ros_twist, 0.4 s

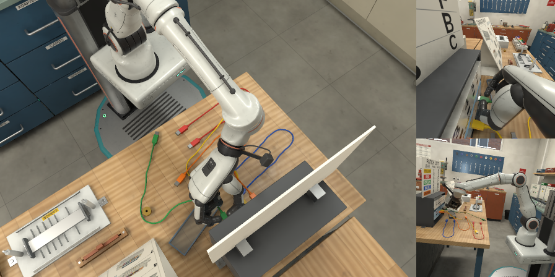R 727 -215 69, 50 -16 -85, -32 -95 -1, 4, tips 29 48 155, 26 82 156, 9 64 89, -14 62 79, -32 60 72. Base. Camera 839 -335 955, -31 26 -91, 71 70 -4

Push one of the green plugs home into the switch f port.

twist: {linear: {x: -0.005, y: 0.002, z: 0.000}, angular: {x: -0.02, y: 0.01, z: 0.00}}
gripper: {position: 0.009}
thumb: {thumb_x: -0.002, thumb_y: -0.007, thumb_z: -0.001}
index: {index_x: -0.003, index_y: 0.002, index_z: 0.000}
middle: {middle_x: 0.000, middle_y: 0.000, middle_z: 0.000}
ring: {ring_x: 0.000, ring_y: 0.000, ring_z: 0.000}
little: {little_x: 0.000, little_y: 0.000, little_z: 0.000}
cmd_vel: {linear: {x: 0.000, y: 0.000}, angular: {z: 0.000}}
